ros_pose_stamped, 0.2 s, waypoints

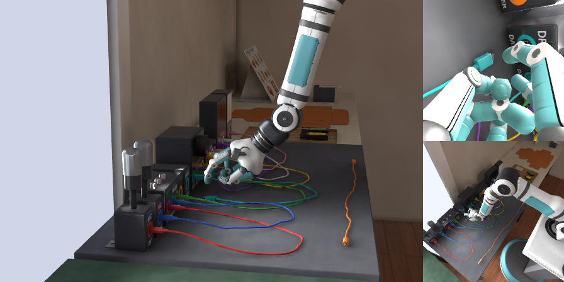R 701 108 44, 69 0 -72, 22 -95 22, 28, tips 0 14 125, 31 -10 147, 19 27 147, 16 -11 102, 22 8 79. Base. Camera 407 1730 519, 18 -96 -21, -98 -19 0
pose: {position: {x: 0.7006, y: 0.1081, z: 0.0436}, orientation: {x: 0.916, y: 0.143, z: 0.370, w: 0.060}}
gripper: {position: 0.0281}
thumb: {thumb_x: 0.0000, thumb_y: 0.0140, thumb_z: 0.1246}
index: {index_x: 0.0308, index_y: -0.0103, index_z: 0.1469}
middle: {middle_x: 0.0195, middle_y: 0.0265, middle_z: 0.1467}
ring: {ring_x: 0.0160, ring_y: -0.0109, ring_z: 0.1025}
little: {little_x: 0.0223, little_y: 0.0079, little_z: 0.0793}
base: {forward: 0.0000, left: 0.0000, turn_left: 0.000}

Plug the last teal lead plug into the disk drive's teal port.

pose: {position: {x: 0.6984, y: 0.1105, z: 0.0374}, orientation: {x: 0.920, y: 0.130, z: 0.365, w: 0.065}}
gripper: {position: 0.0390}
thumb: {thumb_x: 0.0000, thumb_y: 0.0284, thumb_z: 0.1000}
index: {index_x: 0.0308, index_y: -0.0102, index_z: 0.1470}
middle: {middle_x: 0.0190, middle_y: 0.0270, middle_z: 0.1460}
ring: {ring_x: 0.0121, ring_y: -0.0168, ring_z: 0.0936}
little: {little_x: 0.0203, little_y: 0.0067, little_z: 0.0935}
base: {forward: 0.0001, left: 0.0000, turn_left: 0.000}
